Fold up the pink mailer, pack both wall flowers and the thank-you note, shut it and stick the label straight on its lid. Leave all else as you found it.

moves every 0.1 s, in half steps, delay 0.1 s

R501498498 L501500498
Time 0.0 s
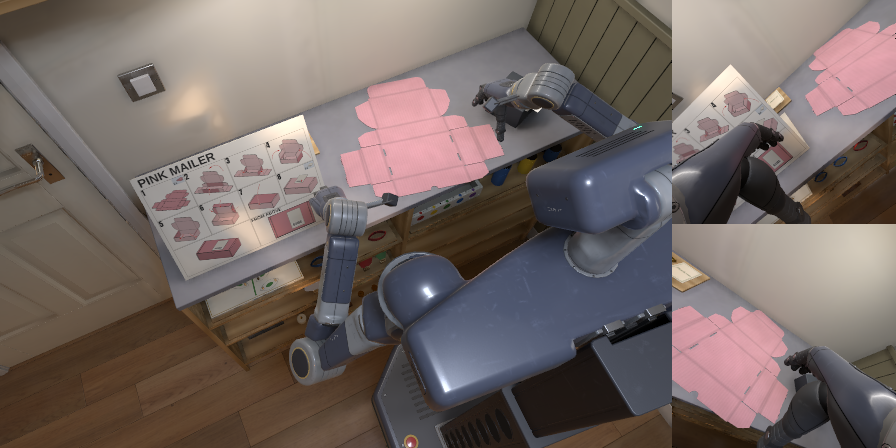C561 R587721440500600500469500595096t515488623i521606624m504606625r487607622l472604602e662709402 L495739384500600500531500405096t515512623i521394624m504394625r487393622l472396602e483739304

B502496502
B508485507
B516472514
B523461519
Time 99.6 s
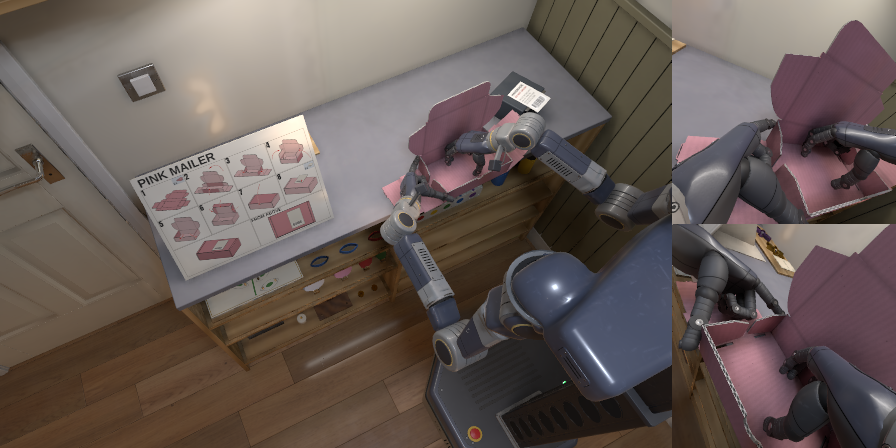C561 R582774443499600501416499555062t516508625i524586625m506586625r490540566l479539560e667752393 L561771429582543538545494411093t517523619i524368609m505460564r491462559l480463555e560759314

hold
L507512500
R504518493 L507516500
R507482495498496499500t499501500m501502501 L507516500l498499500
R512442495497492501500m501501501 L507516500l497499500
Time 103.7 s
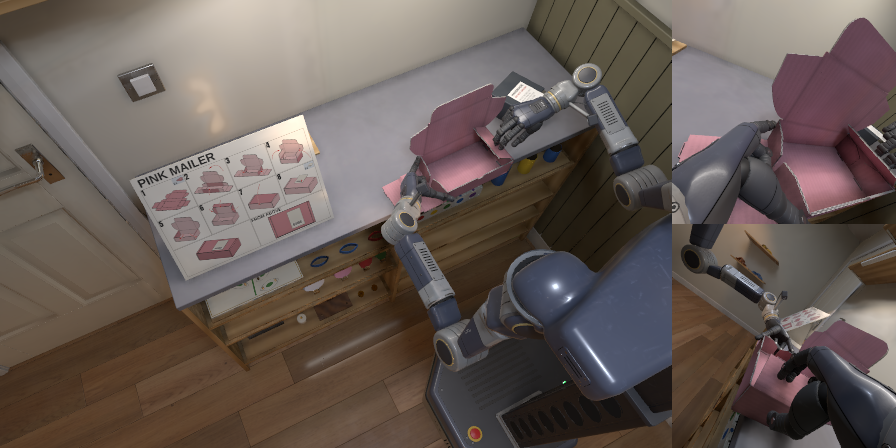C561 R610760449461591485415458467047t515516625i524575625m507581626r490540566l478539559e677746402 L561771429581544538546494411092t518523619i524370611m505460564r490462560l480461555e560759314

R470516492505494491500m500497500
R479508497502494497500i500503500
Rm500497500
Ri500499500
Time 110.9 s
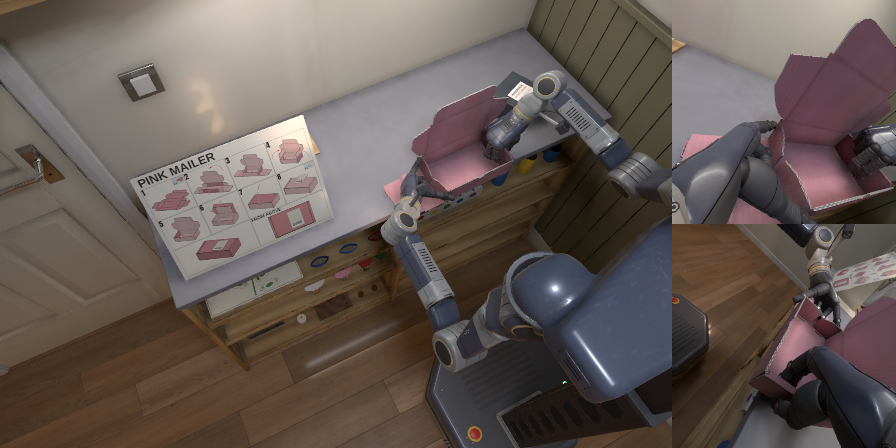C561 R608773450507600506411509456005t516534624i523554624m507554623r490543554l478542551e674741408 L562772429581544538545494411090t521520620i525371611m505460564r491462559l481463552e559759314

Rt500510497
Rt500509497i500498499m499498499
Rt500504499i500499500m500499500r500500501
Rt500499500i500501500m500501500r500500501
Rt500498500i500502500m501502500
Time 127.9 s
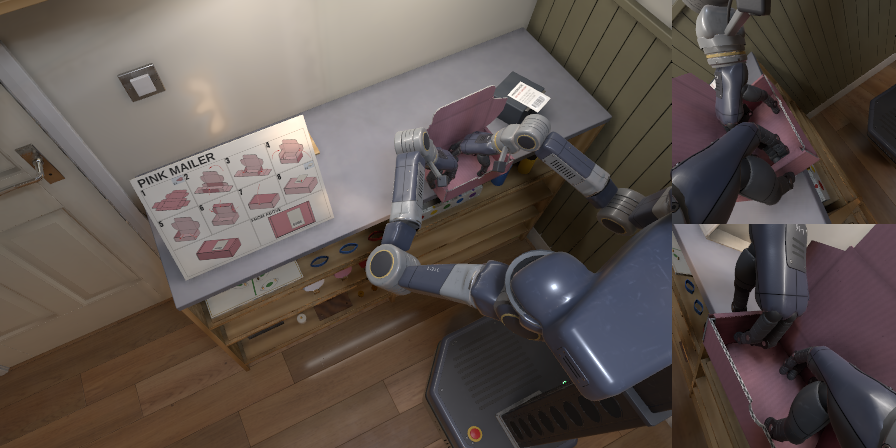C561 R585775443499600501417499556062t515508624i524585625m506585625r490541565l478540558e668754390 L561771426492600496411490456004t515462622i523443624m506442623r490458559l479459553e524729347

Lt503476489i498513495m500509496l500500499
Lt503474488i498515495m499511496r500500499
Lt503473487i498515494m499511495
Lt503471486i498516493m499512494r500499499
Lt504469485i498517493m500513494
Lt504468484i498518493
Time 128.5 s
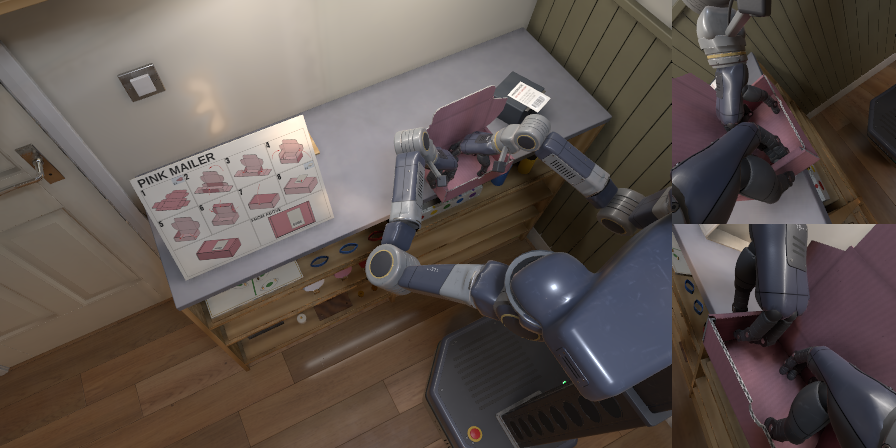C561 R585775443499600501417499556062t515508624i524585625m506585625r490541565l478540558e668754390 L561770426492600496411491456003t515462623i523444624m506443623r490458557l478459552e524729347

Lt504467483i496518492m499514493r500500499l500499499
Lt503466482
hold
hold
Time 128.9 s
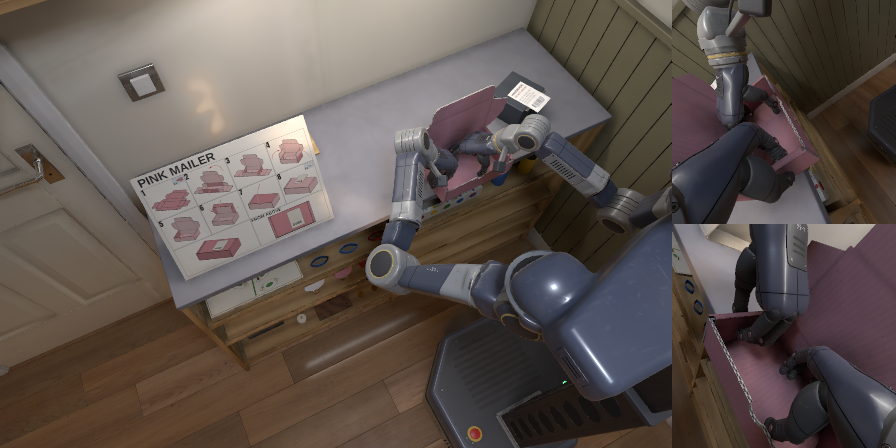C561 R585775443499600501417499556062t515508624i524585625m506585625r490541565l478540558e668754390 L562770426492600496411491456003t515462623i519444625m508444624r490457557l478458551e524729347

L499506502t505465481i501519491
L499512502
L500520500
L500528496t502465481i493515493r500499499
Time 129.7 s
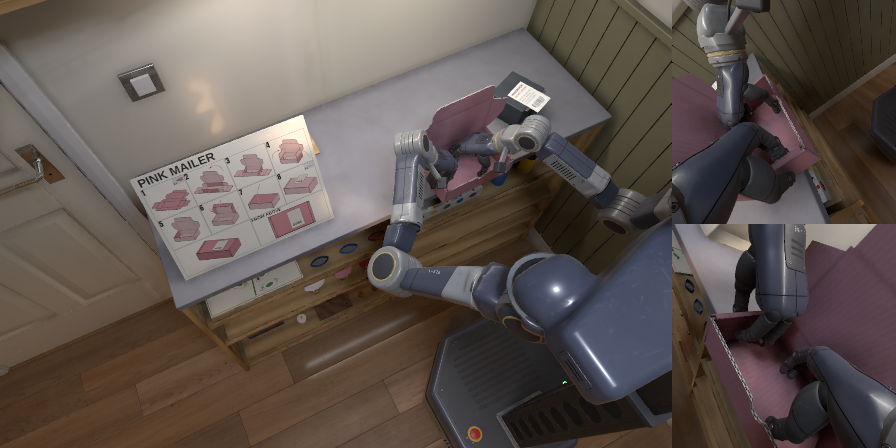C561 R586775442499600501417499556062t515509624i523586625m506586625r490541565l478540558e668753390 L562771427492600498411492456003t516463623i522445624m508445623r490457556l478458551e525729347

hold
Li493514493
hold
hold
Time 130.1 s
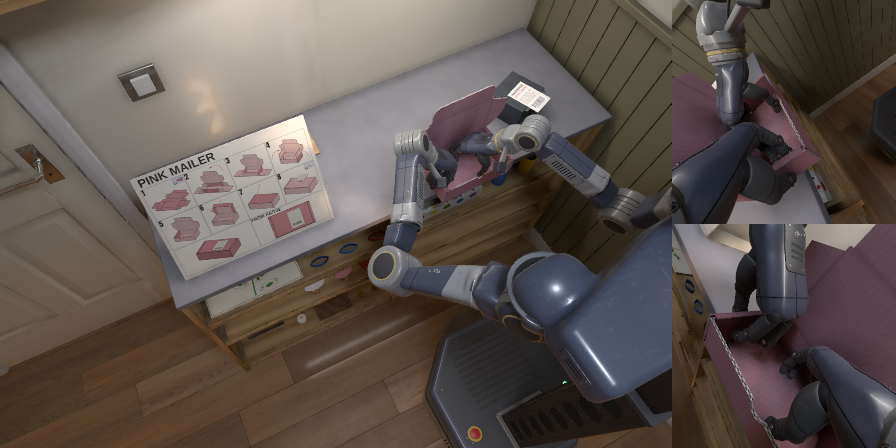C561 R586775442499600501417499556062t515509624i524586625m506586625r490541565l478540558e668753391 L562772427492600497411492456003t517464623i525446624m506446622r490457556l478458551e525730347

Lt504466483i497514494m500511495
L497536498t503473489i498511496m500508497
Lt502478491i498508497m500506498
Lt501481493i498506498m499504499
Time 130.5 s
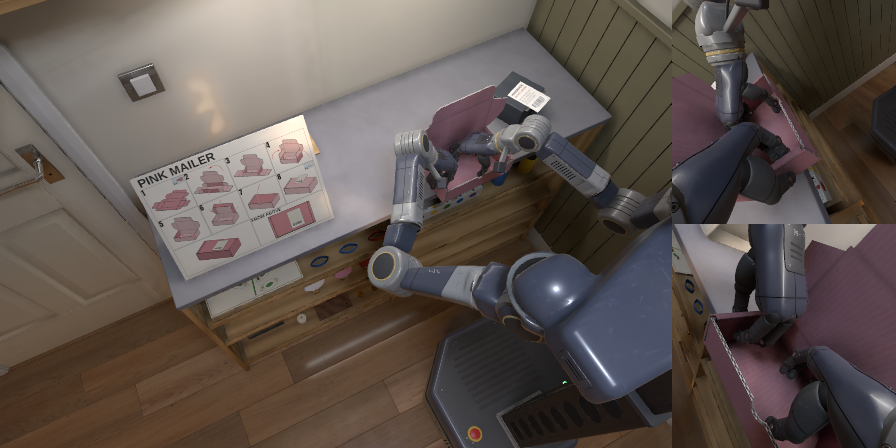C561 R586775442499600501417499556062t515509624i524586625m506586625r490541565l478540558e668753391 L562772427492600497411492456003t516464623i524445624m507445622r490457556l478458551e525730347

L495536497t501483495m499503500
L495534497t501485495i500505499m499502500
Lt501486496i499504499m500502500
Lt501487496m500501500
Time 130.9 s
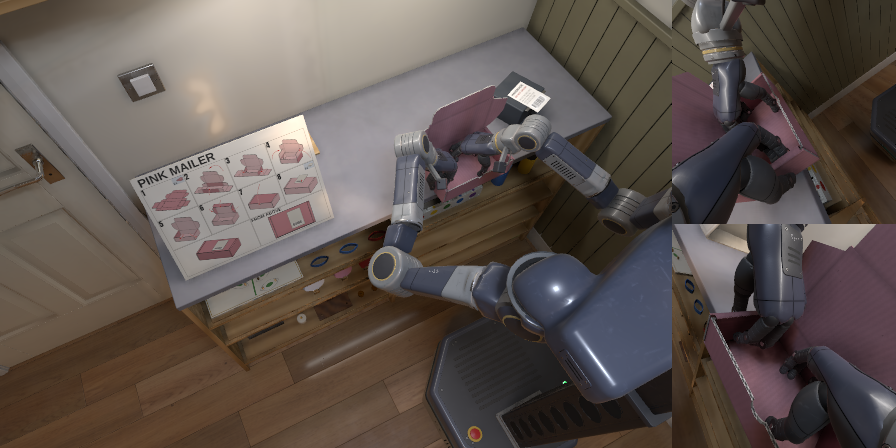C561 R586775442499600501417499556062t515509624i524586625m506586625r490541565l478540558e668753391 L562773427492600498410492456004t516465624i523445624m506445623r490456554l478458551e525730346

Li499503499
Lt500488496
Lm500501500
Lt500488497
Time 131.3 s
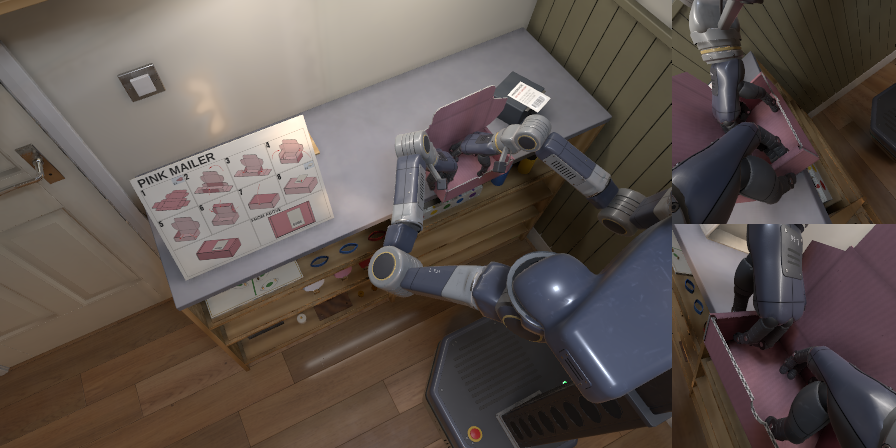C561 R586775442499600501417499556062t515509624i524586625m506586625r490541565l478540558e668753391 L562773427491600498410491457005t516465624i523445624m506445623r490456554l478458551e525730346

Lt500491498i500502500
Lt500497499i500501500m500501500r500500501
Lt500501500i500499500m500499500r500500501
Lt500502500i500498500m500498500
Lt500502500i500497500m500497500r500500501
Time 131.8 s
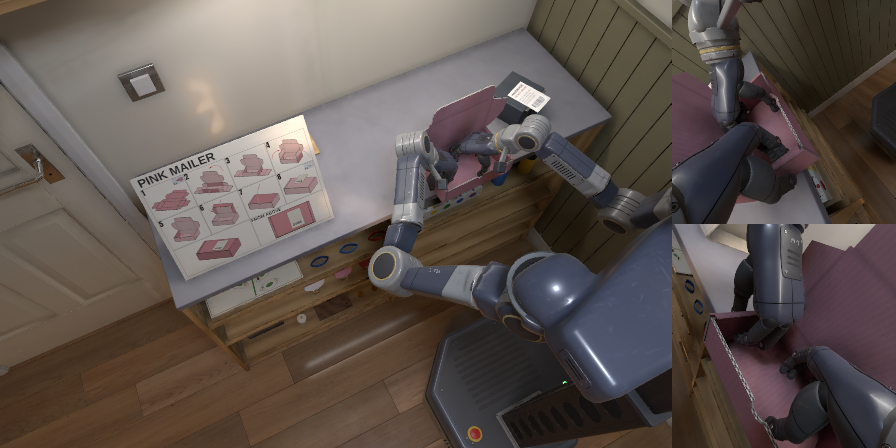C561 R586775442499600501417499556062t515509624i524586625m506586625r490541565l478540558e668753391 L562773427491600498410491457006t516466624i523445625m506445623r490457554l478458551e525730347

L492526493
Lt500500499
hold
Lt500499499
hold
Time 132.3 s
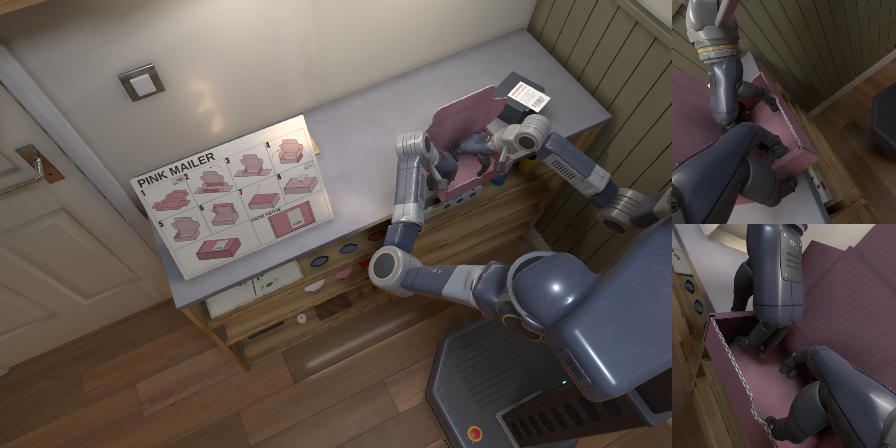C561 R586775442499600501417499556062t515509624i524586625m506586625r490541565l478540558e668753391 L562773427491600498410491457012t516469624i523442625m506442623r490457552l478458551e525730347

hold
hold
L491526492t500498500r499499503
L491528492
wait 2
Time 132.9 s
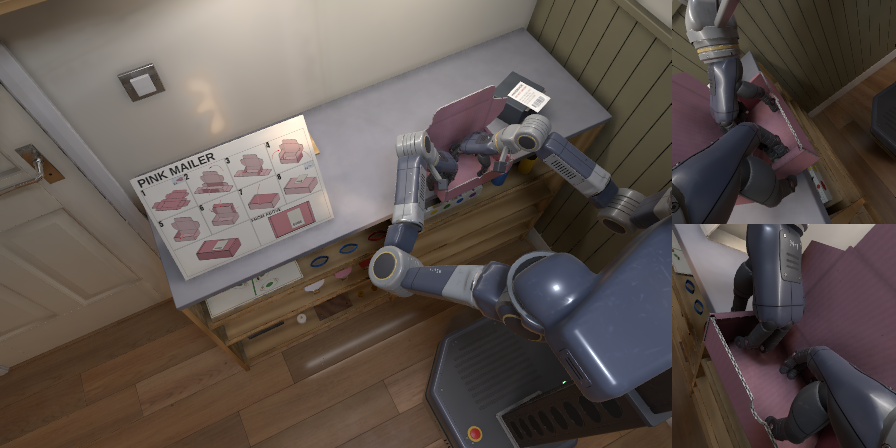C561 R586775442499600501417499556062t515509624i524586625m506586625r490541565l478540558e668753391 L562774427491600498410491457012t516469624i523442625m506442623r490457552l478458551e525730346

Lr500499504
hold
hold
Lr500499504
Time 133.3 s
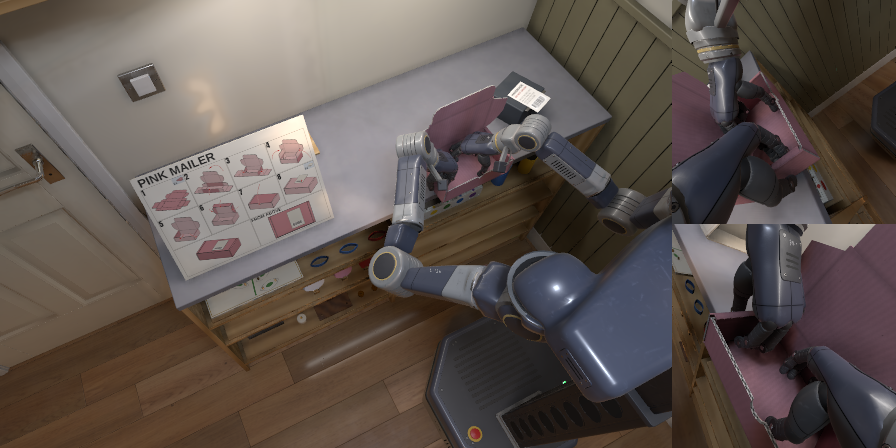C561 R586775442499600501417499556062t515509624i524586625m506586625r490541565l478540558e668753391 L562774427491600499410491457011t516468624i523442625m506442623r490457553l478458551e525730346

Lm500499500r500498505
L492514493495496497500t500509500i500489500m500489501r500500510l501502502
L495494493495494497500t500520500i500479500m500480501r499500510l500501503
L497472494499494490500t499525500i500476501m500476502r499501514l500501504
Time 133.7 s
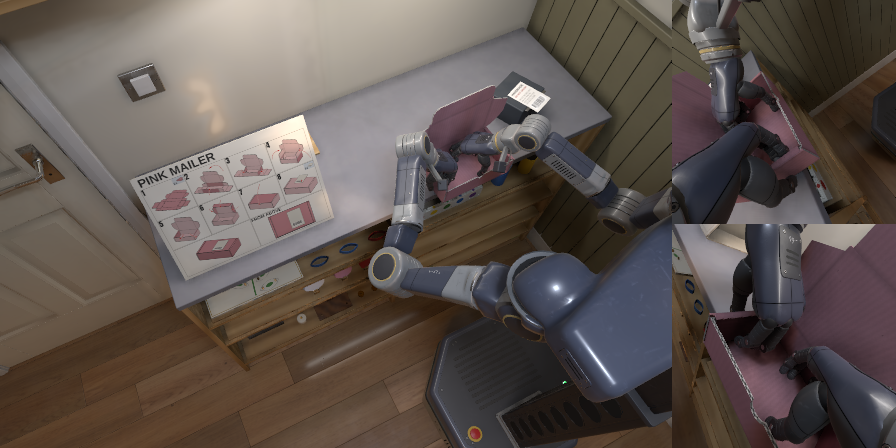C561 R586775442499600501417499556062t515509624i524586625m506586625r490541565l478540558e668753391 L562773427491600498411491455020t516472624i523437625m506436624r490456557l478459552e525730346

L498452496503494483500t499518500i500481501m500482501r499501513l500501503e490496485
L498440496508492477500t499509500r500502505l501502504e489498480
L496436495513492473500t500502500m500496500r500502499
L486450485514488476500r501502496l501501503
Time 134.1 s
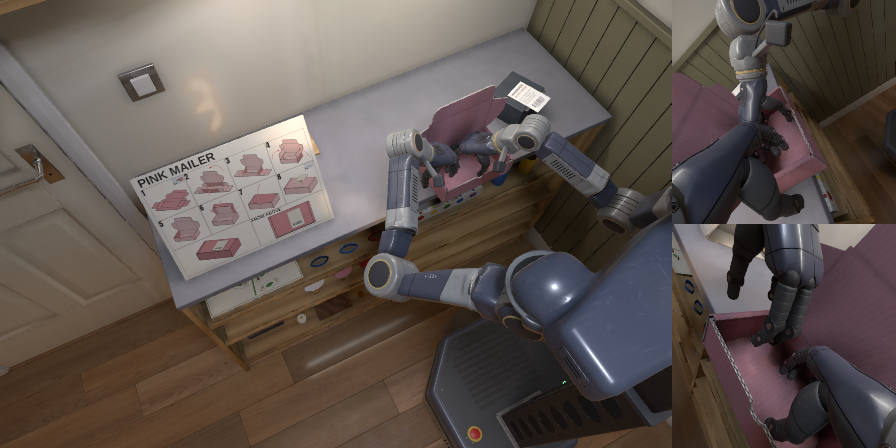C561 R585775443499600501417499556062t515508624i524585625m506585625r490541565l478540558e668753390 L561762426504600503413505451063t515493624i523414626m506415625r490458570l478461557e523730343

L467472469510476483500
L457486459508468486500
L455488458509468489500r500500499
L451488465510468490500
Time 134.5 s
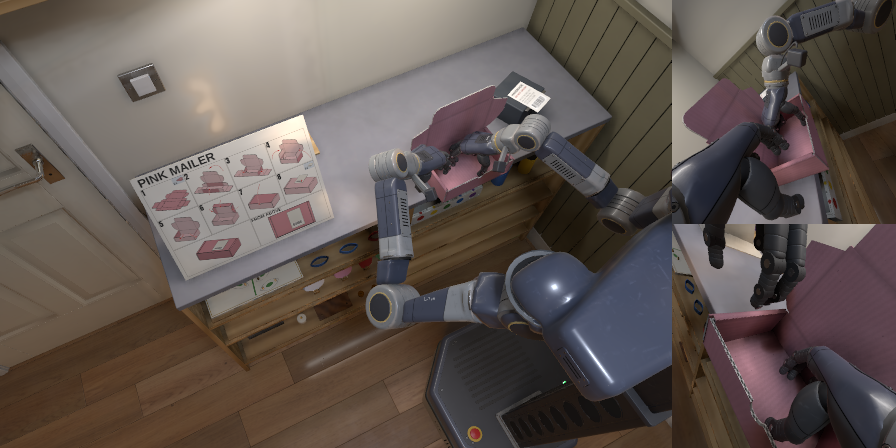C561 R585775443499600501417499556062t515508624i524585625m506585625r490541565l478540558e668753390 L554755420516598514425521437064t515493624i523414626m506414625r491460567l479462559e523737330

L446488474511470488500e520528440
L440492500512488486500e503506474
L435496537514510487500
L435498562512522486500
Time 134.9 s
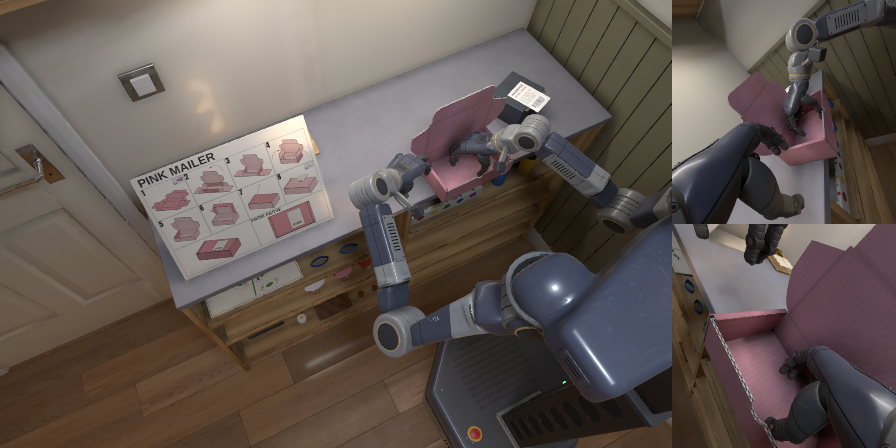C561 R585775442499600501417499556062t515508624i524585625m506585625r490541565l478540558e668753390 L542752417523594526438534430064t515493624i523414626m506414625r490460566l479461559e527742318

L442498568511526488500
L458498573510524490500
L479498580507518492500
L507500568504510498500
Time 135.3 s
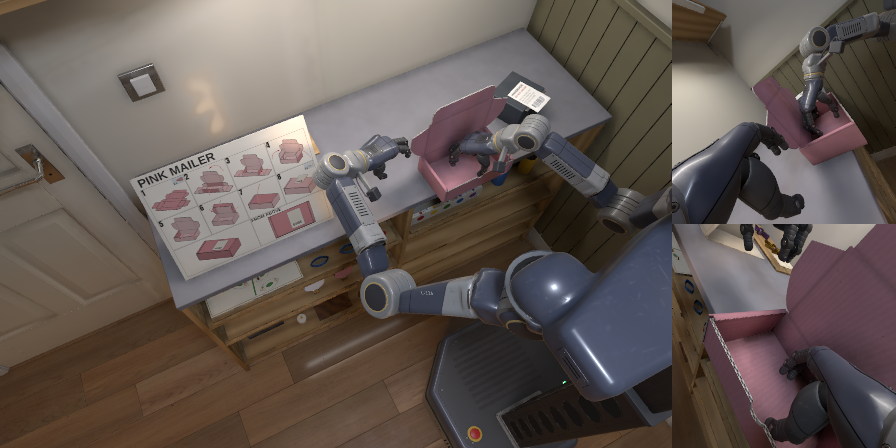C561 R585775443499600501417499556062t515508624i524585625m506584625r490541565l478540558e668753390 L532752431535590528430545444064t515493624i523414626m506414625r490460566l479461559e521732335

L537502532502500501500
L548504493501492498500e508534466
L542504462502484497500
L538504453505478496500
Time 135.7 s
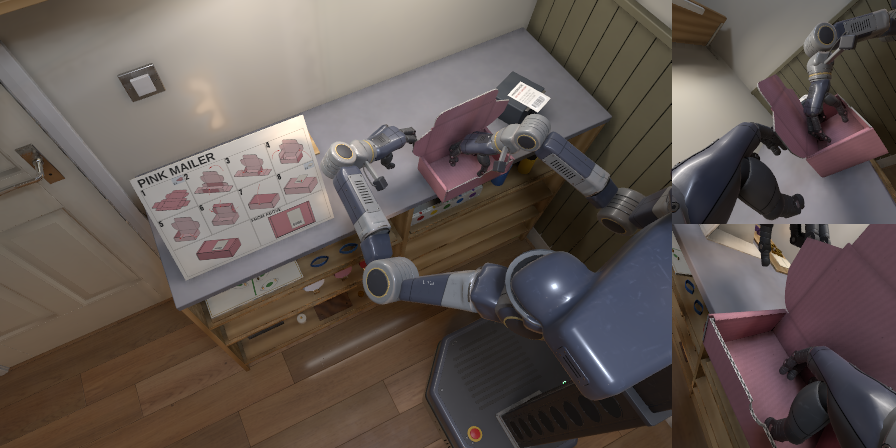C561 R585775443499600501417499556062t515508624i524585625m506585625r490541565l478540558e668753390 L538752437537588529431547445064t515493624i523414626m506414625r490460566l479461559e522730342

L544504459505472496500i501500499
L554502471502470497500i502499499
L559502485502468497500i503497499
L560502500504466498500i504495500
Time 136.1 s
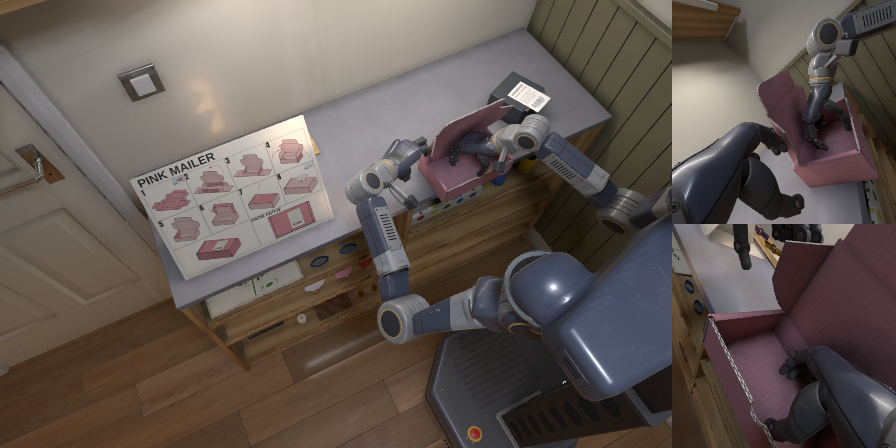C561 R585775443499600501417499556062t515507624i524585625m506584625r490541565l478540558e668754390 L546752430533586538444550434062t515493624i522417625m506414625r490460566l479461559e530744325

L558502515504466498500i504494500e550536473
L551504524504466498500i503494500e545526486
L540506530504466498500i500498500m501497500
L529506535504466500500i498501500m501496500
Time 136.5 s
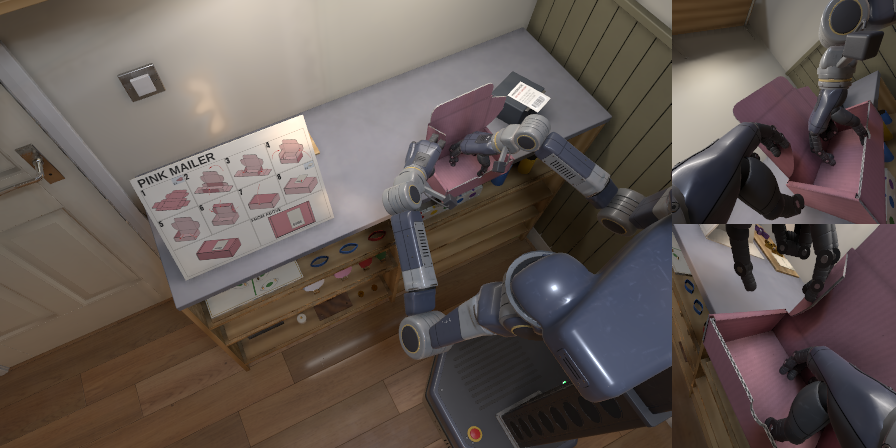C561 R585775443499600501417499556062t515508624i524585625m506585625r490541565l478540558e668753390 L557752433522584550467554423064t515493624i526412625m505416625r490460566l479461559e541752319

L519504539504466500500m501495500
L510504531503470499500
L504504516502484501500m501495500
L506500494496494502500
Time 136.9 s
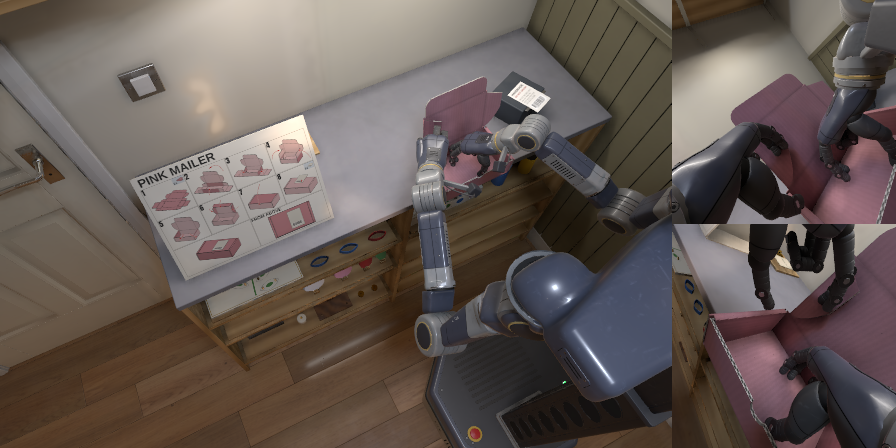C561 R585775443499600501417499556062t515508624i524585625m506585625r490541565l478540558e668753390 L560752439511582556485557419063t515493624i524413625m507416625r490460566l479461559e549756320

L517496462485496503500
R505512496 L528494440476496505500m500496501
R506482494 L527494437472494505500
R507450495 L525492440468494504500
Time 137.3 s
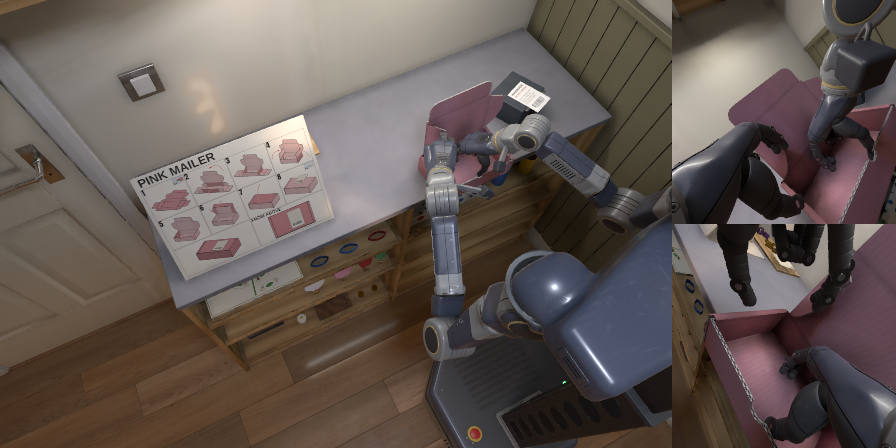C561 R586774442500600500417500556062t515509624i524586625m506586625r490541565l478540558e668753390 L564751431506588546488547413066t515493624i524413625m507411625r490460566l479461559e554758318

R510424494t500499500m500501500r500499501l500500501 L523490444466494503500m499501500e469488522
R520426489502498501500 L522494457468496504500m499502499e454480536
R538438485502494504500 L524502486468496503500m500503499
R559452485503488506500l501499501 L524508511470496504500m500502500
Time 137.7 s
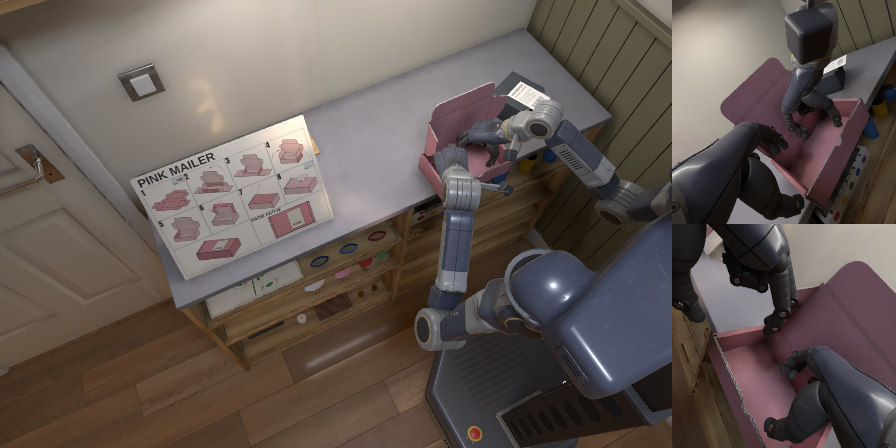C561 R589760441499600501416499555063t515508624i524586625m506586625r490540566l478540559e667751394 L568750420503597525491525404065t515493624i524413625m506412625r490460566l479461559e550756322

R574468487504484509500 L525510521470496504500
R579482495506480510500 L521508516478496501500
R577488507506476513500 L513502505490498501500
R559492513505478512500 L504500498
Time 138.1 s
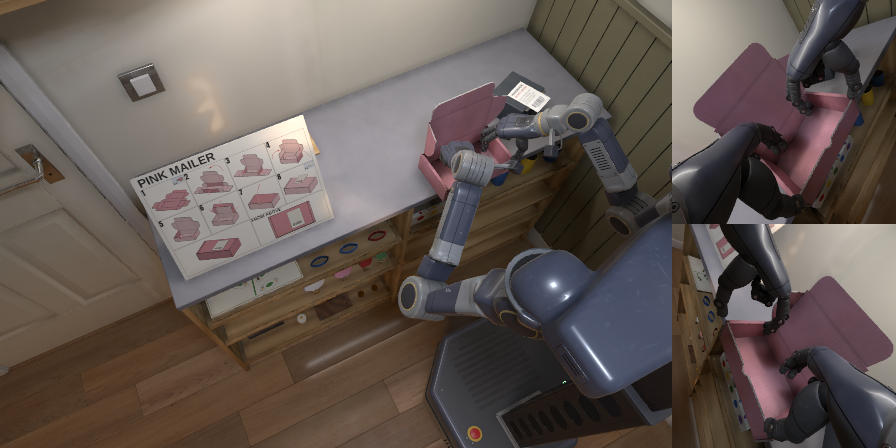C561 R602754439493600504411492546064t515508624i524586625m506587625r490540566l479539560e674754388 L572752423501600508494508400065t515493624i524413625m506413625r490460566l479461559e542749337

R530496508e518500497
hold
hold
hold
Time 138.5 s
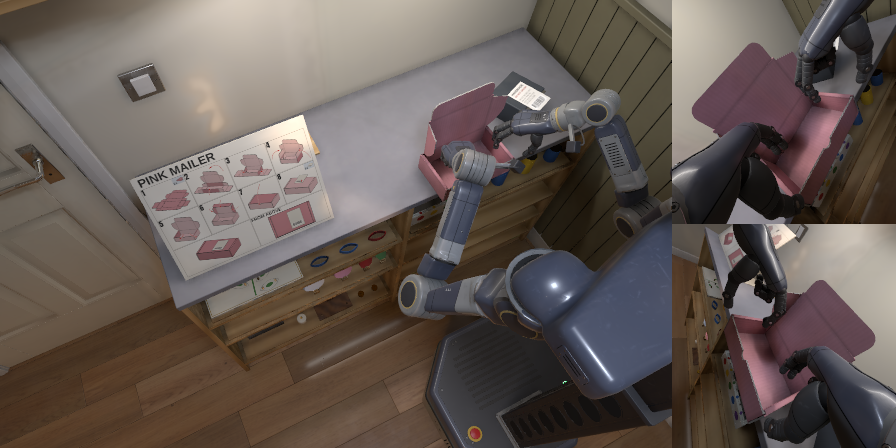C561 R610753441487599506408486537064t515508624i524586625m506587625r490540566l479539560e678755386 L573752423500600506494506400064t515493624i524413625m506413625r490460566l479461559e542748338

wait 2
R502500497 L502498497
L500498496
L500498496
hold
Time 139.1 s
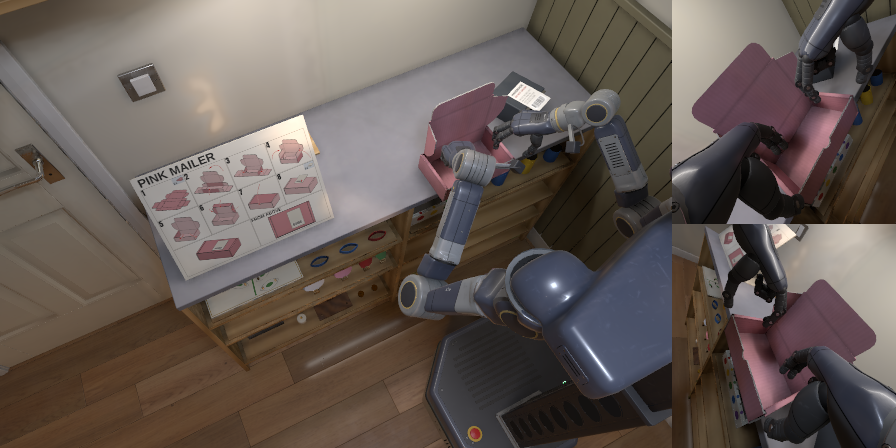C561 R610753441487599505408486537064t515508624i524586625m506587625r490540566l479539560e678755386 L573752423500600507494507400064t515493624i524413625m506413625r490460566l479461559e542748337

hold
R531496515500486507500 L520510534496502500500
R562492533504472514500 L536524569491504500500
R574490544504468516500 L541536581491502500500
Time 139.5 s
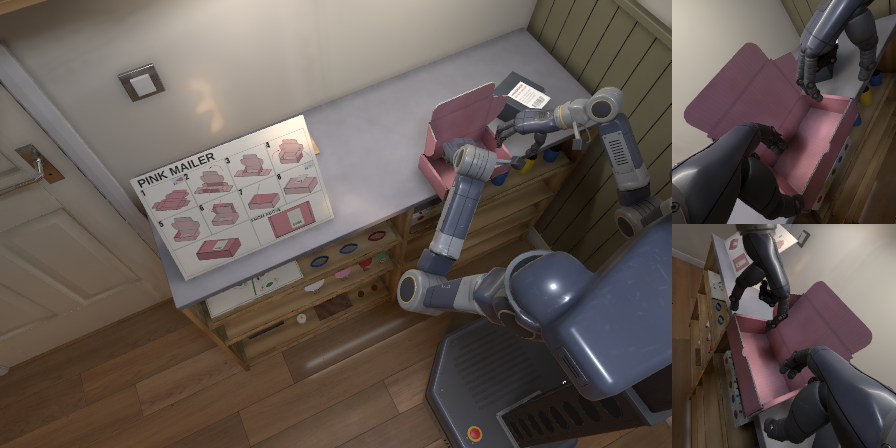C561 R614752443484599505406483530064t515508624i524586625m506587625r490540566l479539560e679755386 L575754428501600504492504400064t515493624i524413625m506413625r490460566l479461559e541747340

R569492544502468517500 L535546571493502500500
R557490546502468517500 L523562545
R541490553502468517500 L508574523e511512493
R519492564502470517500 L500568507
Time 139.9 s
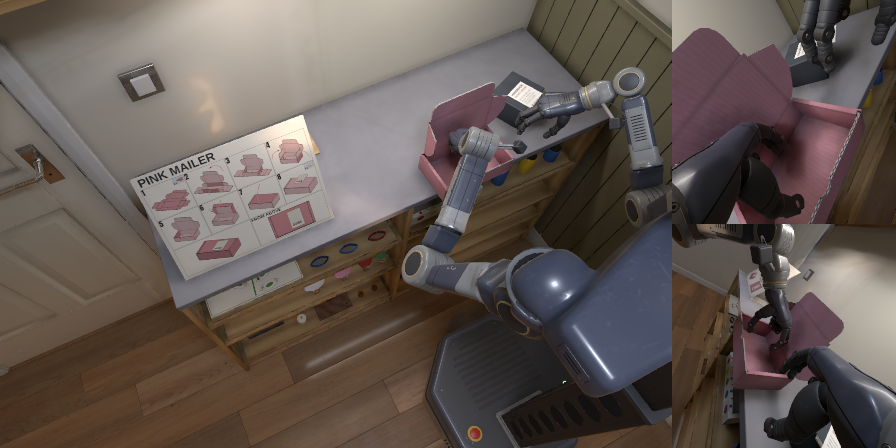C561 R627751454470595501405470506064t515508624i524586625m506587625r490540566l479539560e684752392 L582766441500600499491499400064t515493624i524413625m506413625r490460566l479461559e544743351

R500494573499470518500 L498550499
R488496574498472515500 L499536497
R484498569498476515500 L498524499
R476500562499480513500 L499522495
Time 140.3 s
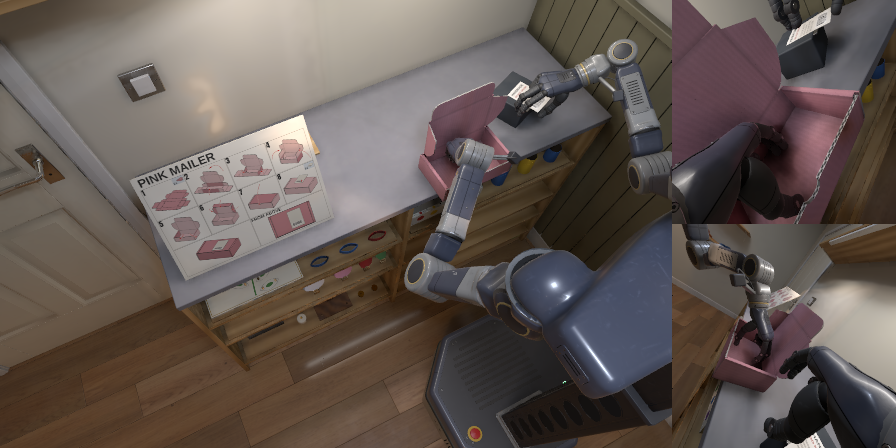C561 R627749468460591494409459488064t515508624i524586625m506587625r490540566l479539560e684740408 L582775442500600500491500400064t515493624i524413625m506415625r490460566l479461559e546746348

R466500556500486507500
R458500550501490503500 Lm500498501
R453502517 L499522495t500499501m500497501
R457502475500502500500
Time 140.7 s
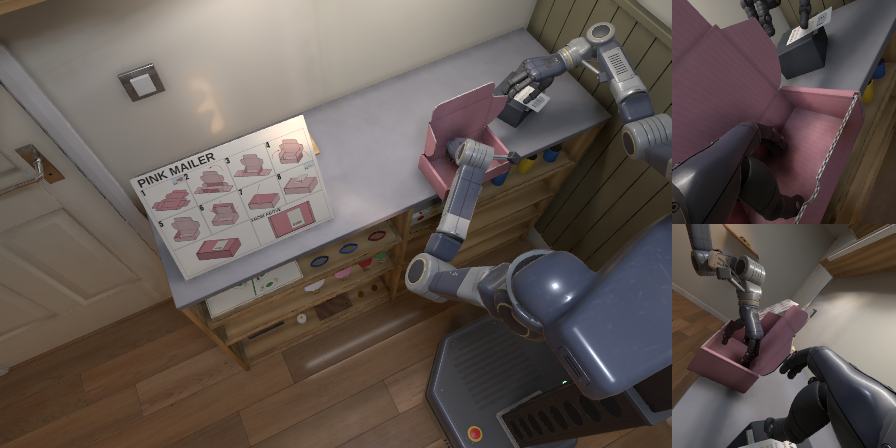C561 R621749480455588488415453477064t515508624i524586625m506587625r490540566l479539560e677723422 L582775442500600500491500400064t515494624i524413625m506415624r490460566l479461559e546746348

R480504450499512502500
R506502441499520506500i500501500e532588431 Lm500496502
R510504439499526506500 Lm500496502
R496502438499528506500 Lm500495502
